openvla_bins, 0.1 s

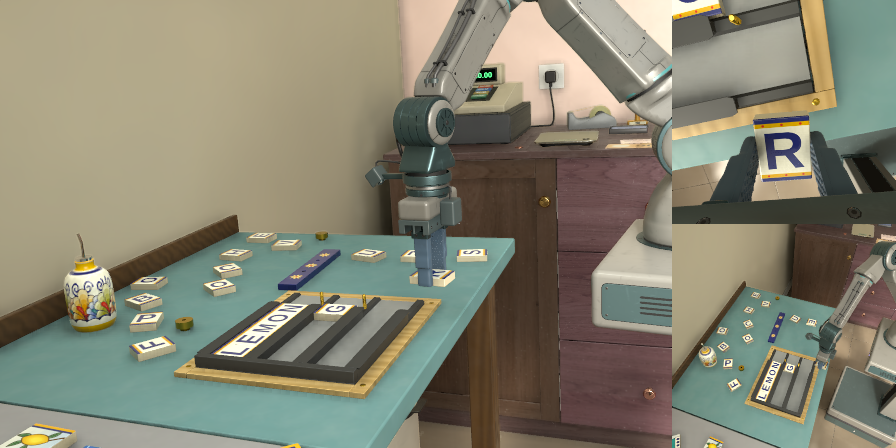R 143 73 1103, 8 97 23, 50 -24 83, 41. Base. Camera 398, -8 -97 -22

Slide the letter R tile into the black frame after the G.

127 129 127 126 124 127 71 128 128 128
